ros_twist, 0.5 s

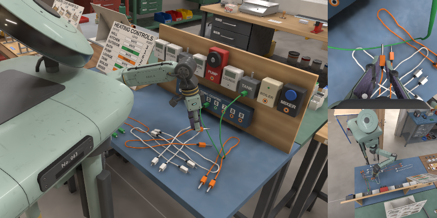R 630 -210 928, 8 -26 -96, -83 -55 8, 14. Base. Camera -258 -466 1558, 78 35 -52, 44 -90 5

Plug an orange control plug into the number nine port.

twist: {linear: {x: 0.062, y: -0.080, z: 0.035}, angular: {x: -0.32, y: 0.34, z: 0.53}}
gripper: {position: 0.000}
cmd_vel: {linear: {x: 0.000, y: 0.000}, angular: {z: 0.000}}
